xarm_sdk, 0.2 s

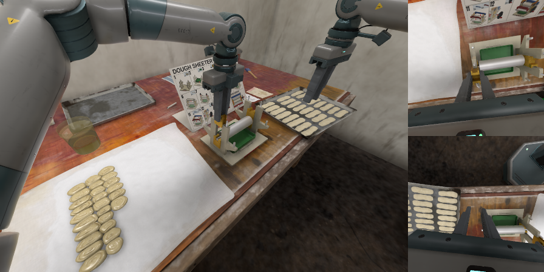R 651 -379 236, 0 0 -100, -50 87 0, 30. L 613 -61 183, 0 0 -100, 64 -77 0, 21. Base. Head 0 42. Camera 139 -2 516, 74 0 -67, 0 -100 0
right.set_servo_cartesian([650.5, -379.3, 236.0, -179.9, 0.0, -149.9])
right.set_gripper_position(199)
left.set_servo_cartesian([612.7, -61.5, 182.9, -180.0, 0.1, 39.6])
left.set_gripper_position(139)
base.move(0.0, 0.0, 0.0)
head.move(0.0, 42.0)

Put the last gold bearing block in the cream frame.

right.set_servo_cartesian([650.6, -379.3, 235.8, -179.9, 0.0, -149.9])
left.set_servo_cartesian([612.8, -60.7, 147.3, -179.9, -0.2, 39.8])
left.set_gripper_position(2)
base.move(0.1, -0.1, 0.0)
head.move(-0.2, 41.9)
